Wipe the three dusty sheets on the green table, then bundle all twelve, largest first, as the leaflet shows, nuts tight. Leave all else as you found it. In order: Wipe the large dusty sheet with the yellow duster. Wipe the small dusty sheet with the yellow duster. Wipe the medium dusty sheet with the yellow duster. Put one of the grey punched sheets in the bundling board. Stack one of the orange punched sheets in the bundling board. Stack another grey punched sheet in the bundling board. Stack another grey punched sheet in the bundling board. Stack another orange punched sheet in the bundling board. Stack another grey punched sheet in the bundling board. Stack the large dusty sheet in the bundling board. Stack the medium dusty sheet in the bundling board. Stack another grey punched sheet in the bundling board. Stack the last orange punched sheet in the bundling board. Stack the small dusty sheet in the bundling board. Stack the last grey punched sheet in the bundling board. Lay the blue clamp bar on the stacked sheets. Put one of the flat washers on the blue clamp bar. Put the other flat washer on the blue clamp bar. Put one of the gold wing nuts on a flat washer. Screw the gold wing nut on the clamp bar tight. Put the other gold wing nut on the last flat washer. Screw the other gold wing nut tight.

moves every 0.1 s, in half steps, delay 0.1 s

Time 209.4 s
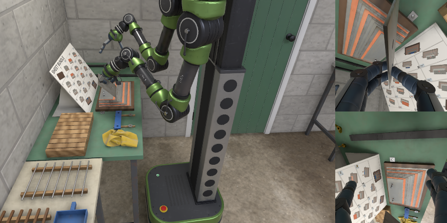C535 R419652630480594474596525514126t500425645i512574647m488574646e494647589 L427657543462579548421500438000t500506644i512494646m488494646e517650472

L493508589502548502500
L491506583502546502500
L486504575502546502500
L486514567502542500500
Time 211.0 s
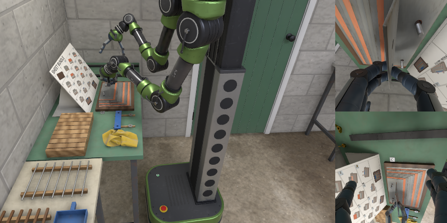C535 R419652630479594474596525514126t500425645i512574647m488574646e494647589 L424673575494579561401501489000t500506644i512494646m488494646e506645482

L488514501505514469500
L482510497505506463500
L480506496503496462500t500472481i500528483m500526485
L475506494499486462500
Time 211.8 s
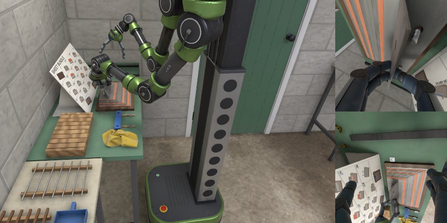C535 R419652630479594474596525514126t500425645i512574647m488574646e494647589 L418677575521573565409539486000t500506644i512494646m488494646e490636488

L486512497485480485500
L492508499489488493500
Li500527484m500524486
hold
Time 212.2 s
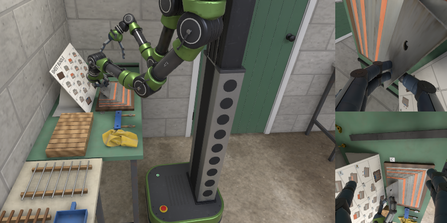C535 R419652630479594474596525514126t500425645i512574647m488574646e494647589 L415679574522576561416547472000t500508645i512495646m488495645e486632492

hold
L502502500500498494500
L502502502501498486500
L500506502502500478500
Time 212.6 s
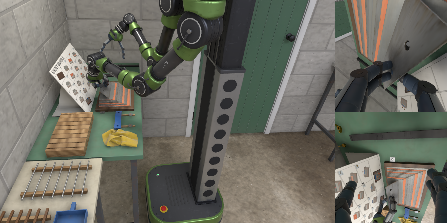C535 R419652630479594474596525514126t500425645i512574647m488574646e494647589 L415679574523576561418549470000t500508645i512495646m488495645e485631492

L500508502502500476500
L498510500502500476500
L500508500502500480500
L502504498501500486500
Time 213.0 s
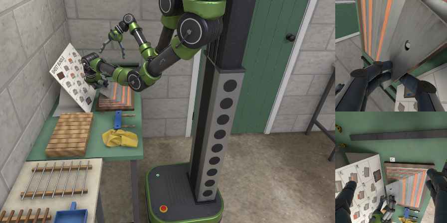C535 R419652630479594474596525514126t500425645i512574647m488574646e494647589 L414680575534570562426561471000t500508645i512495646m488495645e479626494

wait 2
Lt500469480i500526485m500523488
hold
L502500500
hold
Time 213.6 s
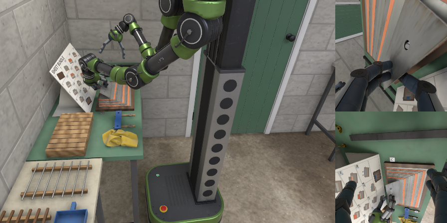C535 R419652630479594474596525514126t500425645i512574647m488574646e494647589 L414681575537568563429565471000t500508645i512495646m488495645e477623495

hold
hold
L506504500500500502500t500483491i500514493m500512494
L508508499499500506500t500499500i500501500m500501500
L502508498497500514500t500501500i500499500m500499500
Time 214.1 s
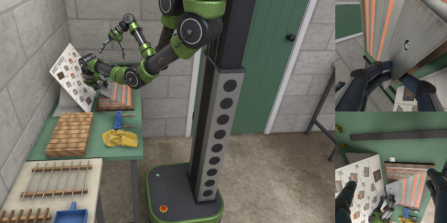C535 R419652630479594474596525514126t500425645i512574647m488574646e494647589 L414681575537569563429564472000t500508645i512495646m488495645e477623495

L492506495498500522500t500502499i500498500m500497500
L483500493496500528500t500502499i500497500m500495500
L479486490496500530500t500506499i500491500m500491501
L487452489496500522500t500512499i500487499m500487501
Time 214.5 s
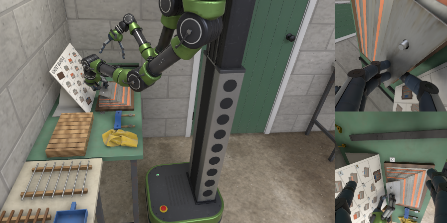C535 R419652630479594474596525514126t500425645i512574647m488574646e494647589 L413682574530573562423556471005t500513645i512489647m488493645e480626494

L501418482495502514500t500513499i500487499m500488501
L524420454489506511500t500510500i500493500
L546446422479512514500t500502501
R504498498 L562480397471518516500t500498501
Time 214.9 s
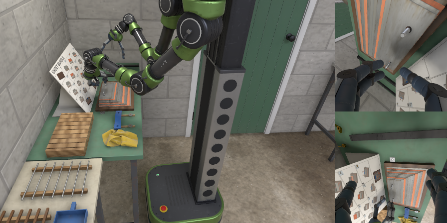C535 R419652630480594474596525514126t500425645i512574647m488574646e494647589 L412672571522578559417546470030t500526645i512477646m488480646e484630492

L567498384467520519500t500496500
L570510380465520519500
L570514380465520519500
L570516382465520519500
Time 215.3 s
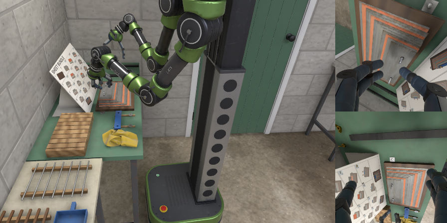C535 R419652630479594474596525514126t500425645i512574647m488574646e494647589 L422670552517589542409531472029t500524645i512477646m488478646e495640484

L570516380465520517500
L570516380465520517500
L570518380465520517500
L570520382465520519500
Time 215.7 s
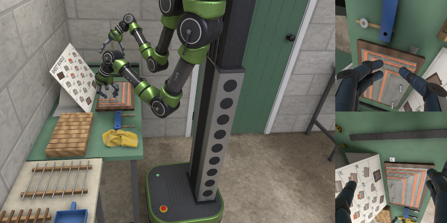C535 R419652630479594474596525514126t500425645i512574647m488574646e494647589 L433673531510597522404515478028t500523645i512477646m488478646e509648474

L567526388467518519500
L549544418475514512500
L528556452485508507500
L512548479
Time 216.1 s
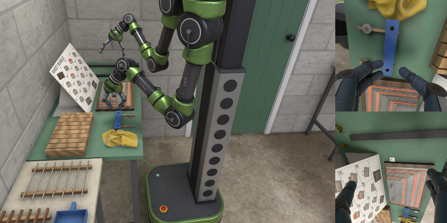C535 R419652630479594474596525514126t500425645i512574647m488574646e494647589 L444678512501600503401501487028t500523645i512477646m488478646e524652462

hold
hold
hold
hold
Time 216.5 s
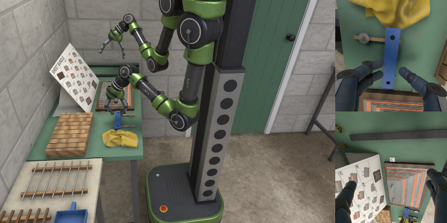C535 R419652630480594474596525514126t500425645i512574647m488574646e494647589 L445684510500600500401500488028t500523645i512477646m488478646e527652460

L502520500t500505500i500496500m500495500
L502544500500502500500t500509500i500492500m500491500
L504560500
L504560500
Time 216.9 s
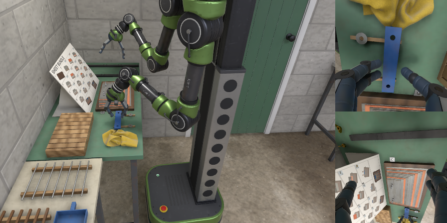C535 R419652630479594474596525514126t500425645i512574647m488574646e494647589 L445687510500600500401500488036t500527645i512474646m488475646e528652459

L504540500
L502520500m500499500
hold
hold
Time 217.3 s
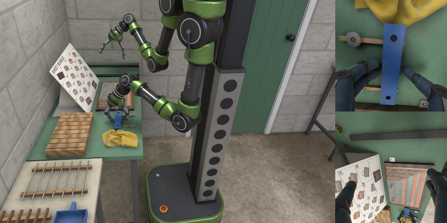C535 R419652630479594474596525514126t500425645i512574647m488574646e494647589 L445695510500600500401500489046t500532645i512470646m488470646e529652458

hold
Lt500492500i500508500m500508500
Lt500489500i500511500m500512500
Lt500488500i500511500
Lt500496499i500503499m500503499
Lt500491497i500507498m500507498
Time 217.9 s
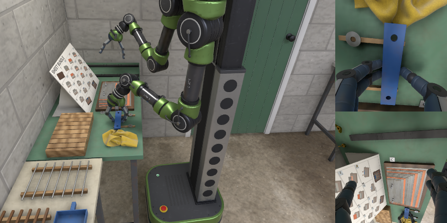C535 R419652630479594474596525514126t500425645i512574647m488574646e494647589 L445695510500600500401500489029t500523645i512477647m488477647e529652458

Lt500485493i500512495m500512495
Lt500484494i500513496m500513496
Lt500483493i500515495m500515495
L502488500t500483494
L502470500
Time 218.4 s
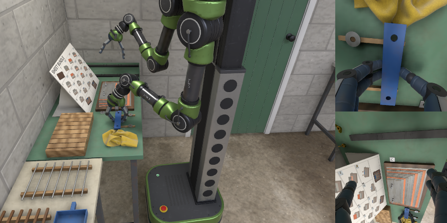C535 R419652630480594474596525514126t500425645i512574647m488574646e494647589 L445695510500600500401500489027t500522644i512478646m488478646e529652458

L500446504
L497424510
L485420533
L467434567
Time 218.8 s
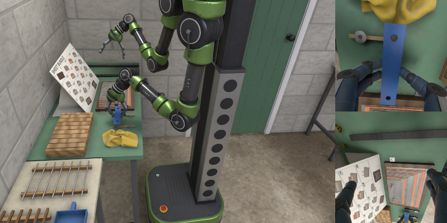C535 R419652630479594474596525514126t500425645i512574647m488574646e494647589 L445686511500600500401500489026t500522644i512478646m488478646e528652460

L454452596500500502500
L447464613
L444468619
L444470619
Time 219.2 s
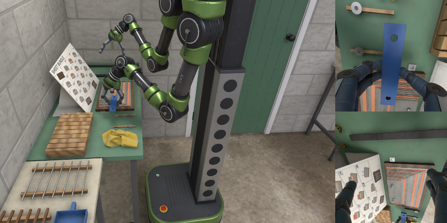C535 R419652630480594474596525514126t500425645i512574647m488574646e494647589 L438679525499600500401499489026t500522644i512478646m488478646e516650471

L446470619
L446474619
L446476619
L446480619
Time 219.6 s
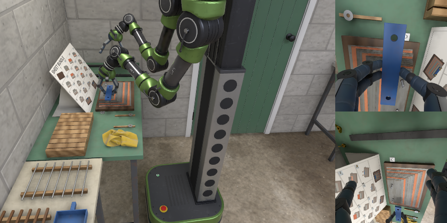C535 R419652630480594474596525514126t500425645i512574647m488574646e494647589 L427675549499600500401499489026t500522644i512478646m488478646e503642487

L447484617502500500500
L451490612
L461506591
L477526558
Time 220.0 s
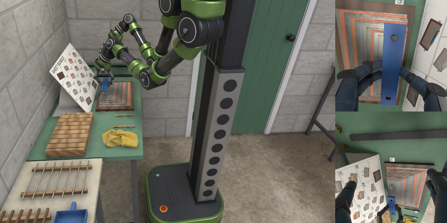C535 R419652630480594474596525514126t500425645i512574647m488574646e494647589 L417673569500600500401500489026t500522644i512478646m488478646e492629503

L490534525
L499524506
hold
hold
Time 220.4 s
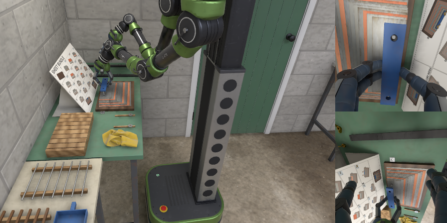C535 R419652630480594474596525514126t500425645i512574647m488574646e494647589 L415678574500600500401500489026t500522644i512478646m488478646e488622509

hold
hold
L502502496502500498500
L502506496502500496500
L502508496
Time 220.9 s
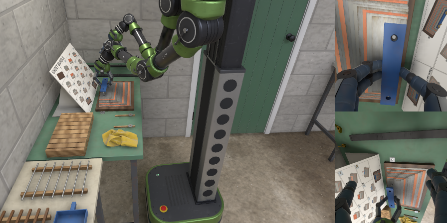C535 R419652630480594474596525514126t500425645i512574647m488574646e494647589 L415678574500600500401500489026t500522644i512478646m488478646e488622509

L502508496500500498500
L502508498
L502508498
L502508498
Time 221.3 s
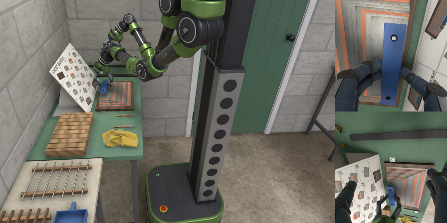C535 R419652630480594474596525514126t500425645i512574647m488574646e494647589 L415681574502600501401502489026t500522644i512478646m488478646e488621509

L502508498
L502508498
L502508498
hold
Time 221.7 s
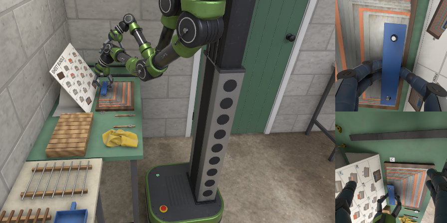C535 R419652630479594474596525514126t500425645i512574647m488574646e494647589 L415683574502600500401502489026t500522644i512478646m488478646e487621509

hold
hold
hold
L504502498
L504506498
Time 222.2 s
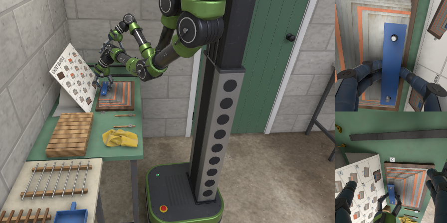C535 R419652630480594474596525514126t500425645i512574647m488574646e494647589 L415684574502600501401502489026t500522644i512478646m488478646e487621509

L504506498
hold
L502498500
hold
hold
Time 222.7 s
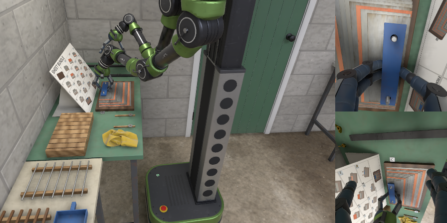C535 R419652630479594474596525514126t500425645i512574647m488574646e494647589 L415685574502600500401502489026t500522644i512478646m488478646e487621509

hold
Lt500492498i500508498m500508498
L502494498t500501500i500501500m500501500
L502482498t500502500i500499500m500499500
L502468498t500502500i500497500m500497500
L502450498t500503500i500496500m500496500
